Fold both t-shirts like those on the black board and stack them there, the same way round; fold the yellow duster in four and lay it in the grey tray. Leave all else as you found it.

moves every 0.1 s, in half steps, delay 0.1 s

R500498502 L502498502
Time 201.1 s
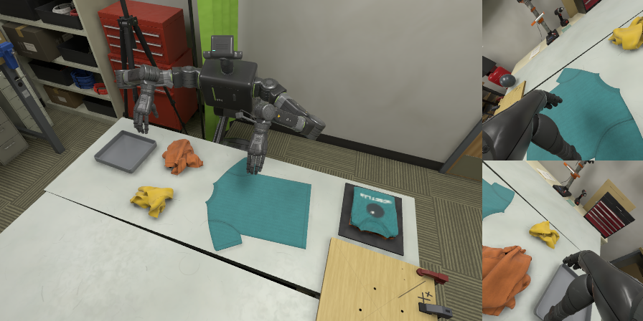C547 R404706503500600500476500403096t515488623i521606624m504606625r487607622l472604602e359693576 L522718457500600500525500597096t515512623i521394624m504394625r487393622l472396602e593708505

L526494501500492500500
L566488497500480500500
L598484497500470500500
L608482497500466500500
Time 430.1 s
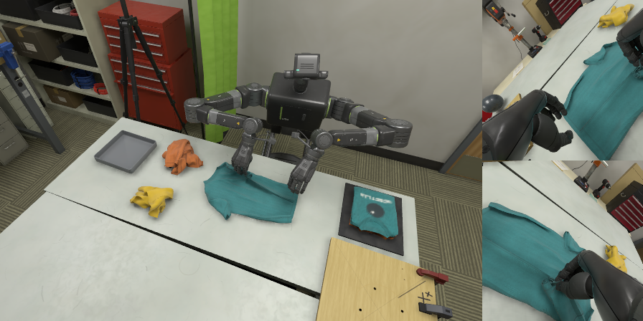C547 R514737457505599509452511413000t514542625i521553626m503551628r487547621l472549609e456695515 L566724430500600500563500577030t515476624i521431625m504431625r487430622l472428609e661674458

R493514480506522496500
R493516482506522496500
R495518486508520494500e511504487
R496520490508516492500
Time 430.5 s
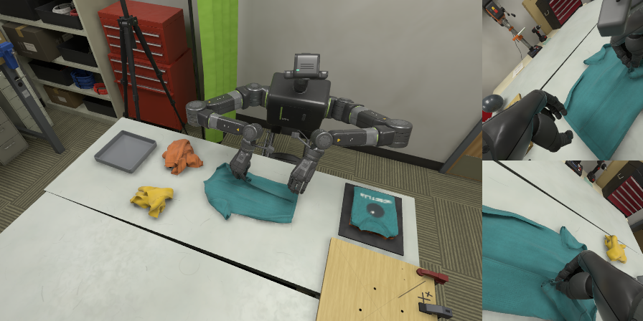C547 R513740453510599513440517422000t514542625i521553626m503551628r487547621l472549609e458696511 L566724430500600500563500577030t515476624i521431625m504431625r487430622l472428609e661674458

R496520492508512492500
R496520492508512492500
R498512496
hold
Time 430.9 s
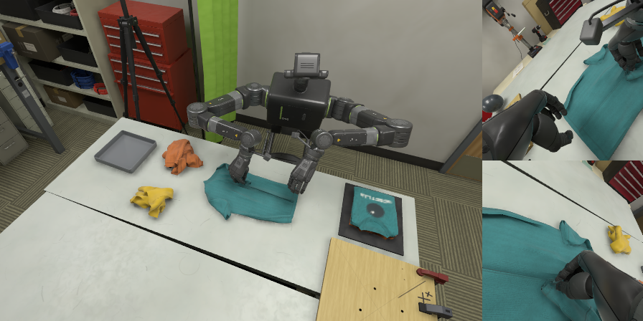C547 R512745451516597518433524430000t514542625i521553626m503551628r487547621l472549609e459698510 L566724430500600500563500577030t515476624i521431625m504431625r487430622l472428609e661673458

R500498502500500500500
hold
hold
Rt505531485i498482492m502488493r500501501l500501500
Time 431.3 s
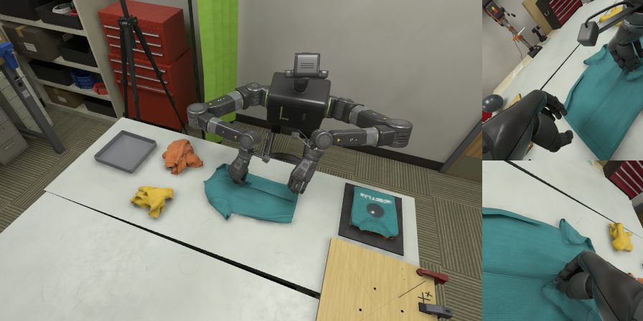C547 R512745451518597519433526431000t514542625i521553626m503551628r487547621l472549609e459698510 L566724430500600500563500577030t515476624i521431625m504431625r487430622l472428609e661673458

Rt503515493i499494497m501498496r499508501l499506501
Rt501493499i499510500m501510499r499520502l498516501
Rt500481500i499515500m500513499r499520500l500518500
Rt501479500i499516500m501517498r501514500
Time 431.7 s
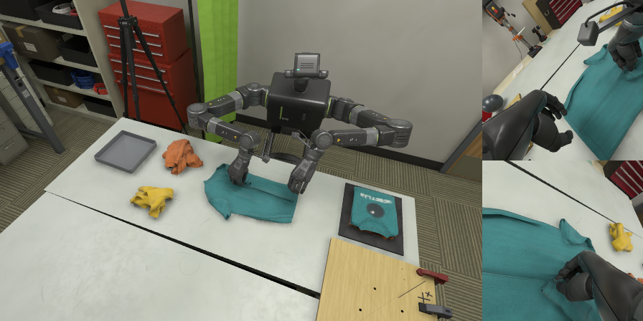C547 R512745451518597519433526431001t515541624i521558626m504557626r486560623l471560610e459698510 L566724430500600500563500577030t515476624i521431625m504431625r487430622l472428609e661673458

Rt500486500i500510499m500511499r501506499l501507499
Rt500496500i500503499m500505499l501505500
Rl501503500
R500496500
